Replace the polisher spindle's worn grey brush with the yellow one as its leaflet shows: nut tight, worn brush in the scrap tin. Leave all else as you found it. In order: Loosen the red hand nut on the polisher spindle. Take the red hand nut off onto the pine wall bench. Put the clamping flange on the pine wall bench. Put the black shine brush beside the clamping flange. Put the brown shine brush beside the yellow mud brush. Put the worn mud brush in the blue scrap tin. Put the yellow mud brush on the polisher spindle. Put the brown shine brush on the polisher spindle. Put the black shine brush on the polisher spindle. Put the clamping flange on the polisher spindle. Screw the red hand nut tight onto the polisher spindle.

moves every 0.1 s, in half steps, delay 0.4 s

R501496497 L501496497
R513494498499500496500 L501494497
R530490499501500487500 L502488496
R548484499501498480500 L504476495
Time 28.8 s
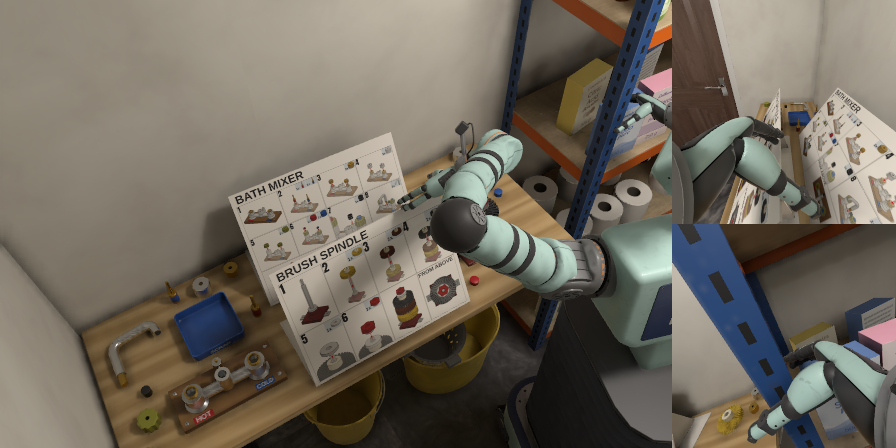C552 R637768525409541498500505600080t513490603i518589604m503590605e736795508 L520768477450573546568500574081t513510603i518411604m503411605e532716410

R559480498499498474500 L504466495
R565474492501498470500 L504462492
R564468483505498468500e550420478 L503462493
R552470477507498471500e536428478 L501468494
R538472474506500477500e526440482 L499476496
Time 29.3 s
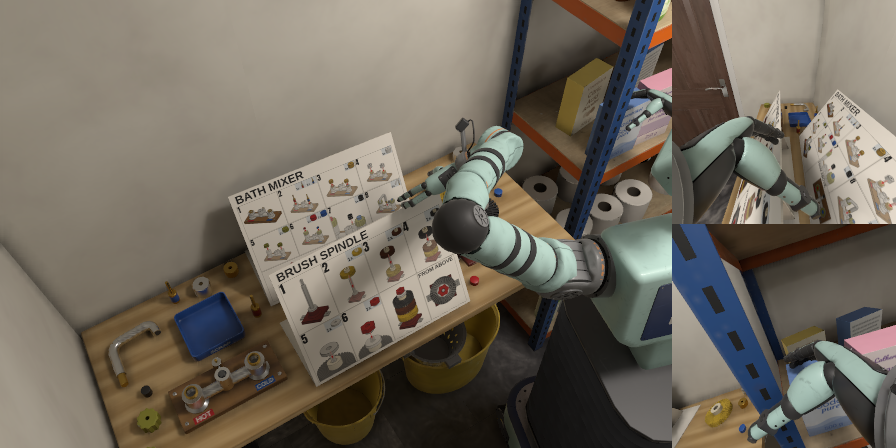C552 R645767525414551498500505600080t513490603i518589604m503590605e742788507 L521765477450573546568500574081t513510603i518411604m503411605e533715409

R523478480504500485500 L501486497
L501492497
hold
hold
hold
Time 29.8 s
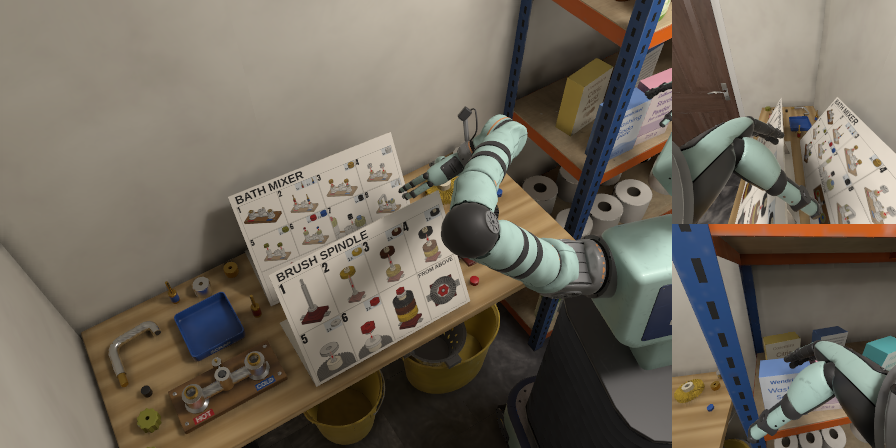C552 R659760520429571500501500600080t513490603i518589604m503590605e754768501 L521757476450573546568500574081t513510603i518411604m503411605e536713405

hold
hold
R501494494 L501496494
L501494494
hold
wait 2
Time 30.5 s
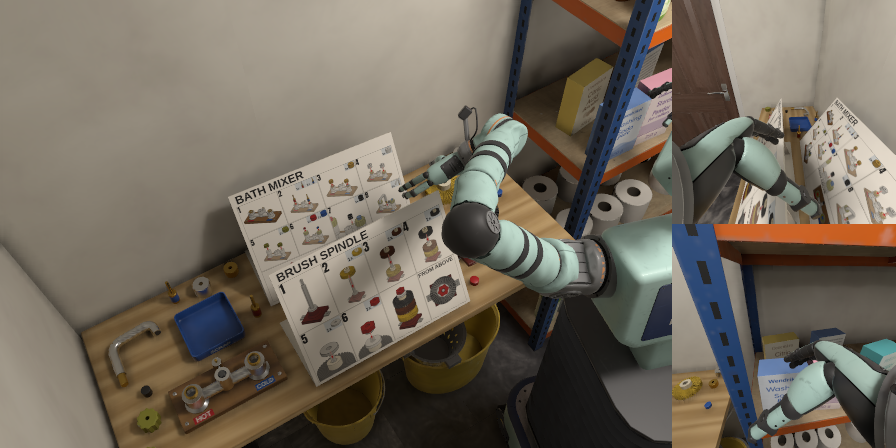C552 R660760520430572500500500600080t513490603i518589604m503590605e755766501 L521757475450573546568500574081t513510603i518411604m503411605e536713405

B494505500
B484514500
B473523500
B464530500
B458534500
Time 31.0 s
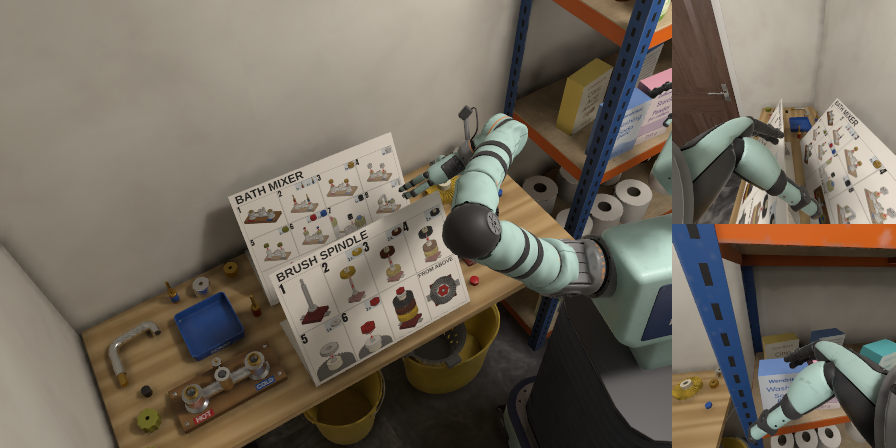C552 R660760520430572500500500600080t513490603i518589604m503590605e755765501 L521757475450573546568500574081t513510603i518411604m503411605e536713405

B458535500
B462532499
B469526499
B480517500
B491508501
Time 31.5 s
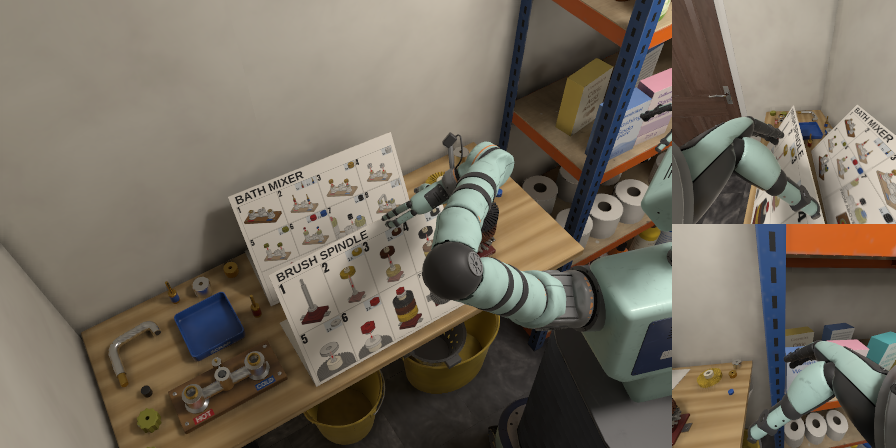C552 R648759498430572500500500600080t513490603i518589604m503590605e745765483 L510756453450573546568500574081t513510603i518411604m503411605e527714386

B496508507
B494519519
B489532532
B484543543
B480550550
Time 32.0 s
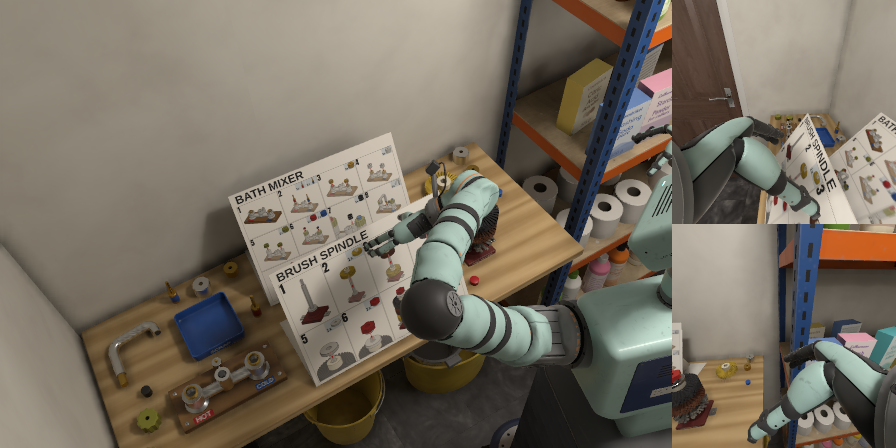C552 R640760485430572499499500600080t513490603i518589604m503590605e735766466 L502756440449573546567500574081t513510603i518411604m503411605e517713370

B479554554
B479553553
B481548549
L511494506 B485540541
B489531530
